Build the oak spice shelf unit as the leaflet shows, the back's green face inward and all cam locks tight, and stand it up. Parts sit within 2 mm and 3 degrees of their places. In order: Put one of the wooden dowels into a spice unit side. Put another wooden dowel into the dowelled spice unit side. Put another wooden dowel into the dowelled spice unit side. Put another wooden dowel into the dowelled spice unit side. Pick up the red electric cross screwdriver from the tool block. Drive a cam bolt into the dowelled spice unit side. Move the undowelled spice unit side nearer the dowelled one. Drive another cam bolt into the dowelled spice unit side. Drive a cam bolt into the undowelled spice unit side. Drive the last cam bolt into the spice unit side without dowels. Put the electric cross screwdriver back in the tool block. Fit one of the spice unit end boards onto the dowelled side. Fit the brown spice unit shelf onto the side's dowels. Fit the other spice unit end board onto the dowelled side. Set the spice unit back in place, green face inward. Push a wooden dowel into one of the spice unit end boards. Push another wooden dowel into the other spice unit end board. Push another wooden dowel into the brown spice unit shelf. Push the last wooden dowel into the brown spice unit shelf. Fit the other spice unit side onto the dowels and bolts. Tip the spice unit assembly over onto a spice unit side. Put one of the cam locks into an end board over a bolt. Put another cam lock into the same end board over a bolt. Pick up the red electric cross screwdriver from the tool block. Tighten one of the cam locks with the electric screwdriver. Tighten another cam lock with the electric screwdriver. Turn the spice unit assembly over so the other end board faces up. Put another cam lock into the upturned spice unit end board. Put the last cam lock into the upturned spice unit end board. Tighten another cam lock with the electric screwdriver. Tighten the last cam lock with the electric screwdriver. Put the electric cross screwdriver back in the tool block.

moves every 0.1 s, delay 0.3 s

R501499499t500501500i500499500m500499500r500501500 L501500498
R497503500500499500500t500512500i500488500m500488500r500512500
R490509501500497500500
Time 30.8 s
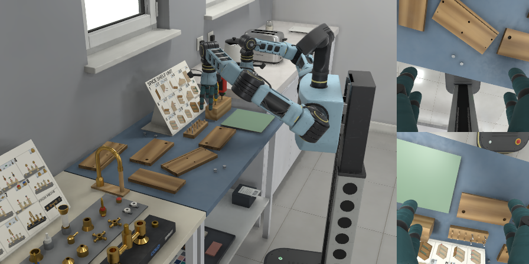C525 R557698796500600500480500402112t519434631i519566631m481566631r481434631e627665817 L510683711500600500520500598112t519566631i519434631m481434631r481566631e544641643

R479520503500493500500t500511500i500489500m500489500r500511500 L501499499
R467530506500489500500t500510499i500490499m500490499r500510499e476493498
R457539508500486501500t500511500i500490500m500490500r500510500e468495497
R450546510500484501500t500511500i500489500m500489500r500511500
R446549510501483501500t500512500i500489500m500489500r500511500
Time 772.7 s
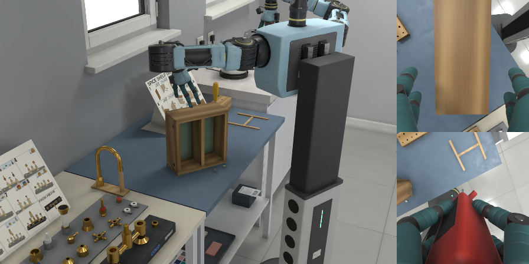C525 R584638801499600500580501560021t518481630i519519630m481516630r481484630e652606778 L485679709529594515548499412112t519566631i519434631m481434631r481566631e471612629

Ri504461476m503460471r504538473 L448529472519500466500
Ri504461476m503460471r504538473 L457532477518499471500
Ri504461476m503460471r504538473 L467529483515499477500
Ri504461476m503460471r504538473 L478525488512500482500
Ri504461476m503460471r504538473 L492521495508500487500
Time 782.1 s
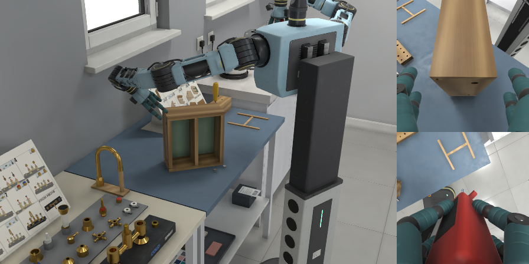C525 R594636808500600500580500560021t519482630i519519630m481516630r481484630e659607776 L458690709569570519527500404112t519566631i519434631m481434631r481566631e472633644

Ri504461476m504461472r504538473 L516515503
Ri504461476m504461472r504538473 L515514502
Ri504461476m504461472r504538473 L514512502
Ri504461476m504461472r504538473 L512511502
Ri504461476m504461472r504538473 L510509501
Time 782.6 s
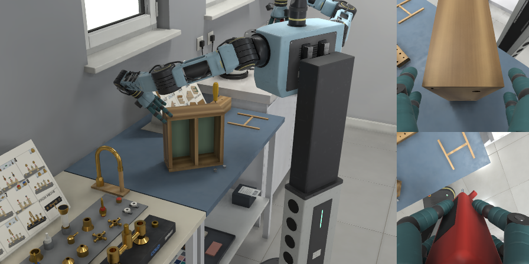C525 R594636808500600500580500560021t519482630i519519630m481516630r481484630e659607776 L463696711569570519527499404112t519566631i519434631m481434631r481566631e473635643

Ri504461476m504461472r504538473 L507505500
Ri504461476m504461472r504538473 L504502499
Ri504461476m504461472r504538473
Ri504461476m504461472r504539473
Ri504461476m504461472r504539473
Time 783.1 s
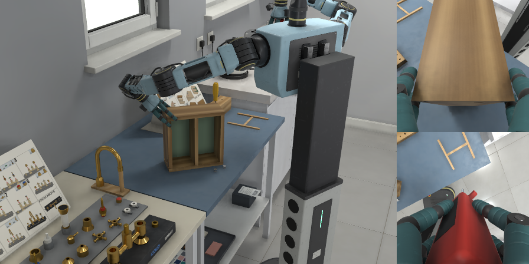C525 R594636808500600500580500560021t519482630i519519630m481516630r481484630e659607776 L468700712569570519527500404112t519566631i519434631m481434631r481566631e473637643

Ri504461476m504461472r504538473
Ri504461476m504461472r504538473
Ri504461476m504461472r504538473
Ri504461476m504461472r504539473 L500500499
Ri504461476m504461472r504539473
Ri504461476m504461472r504538473
Ri504461476m504461472r504538473
Ri504461476m504461472r504538473
Ri504461476m504461472r504539473
Ri504461476m504461472r504539473 Lt500497500i500504500m500504500r500497500
Ri504461476m504461472r504538473 Lt500495500i500505500m500506500r500495500
Ri504461476m504461472r504538473 Lt500495500
Ri504461476m504461472r504538473 Lt500497501i500504501m500505501r500496501
Ri504461476m504461472r504539473 Lt500484504i500525505m500525505r500475505
Ri504461476m504461472r504539473 Lt500470504i500546503m500546503r500454503
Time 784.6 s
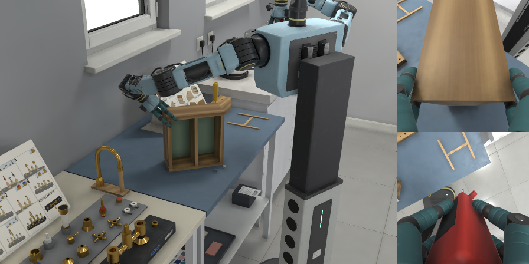C525 R594636808500600500580500560021t519482630i519519630m481516630r481484630e659607776 L467700712569570519527500404112t519564631i519436631m481436631r481564631e474637643

Ri504461476m504461472r504538473 Lt500462503i500556499m500556499r500444499
Ri504461476m504461472r504538473 Lm500555498
Ri504461476m504461472r504538473
Ri504461476m504461472r504539473
Ri504461476m504461472r504539473
Ri504461476m504461472r504538473
Ri504461476m504461472r504538473
Ri504461476m504461472r504539473 L502498500500500501500
Ri504461476m504461472r504539473 L503495500500500502500
Ri504461476m504461472r504539473 L504491500499500504500e497491495
Ri504461476m504461472r504538473 L505488500499500505500
Ri504461476m504461472r504538473 L505484500499500506500
Ri504461476m504461472r504539473 L504480500498500508500
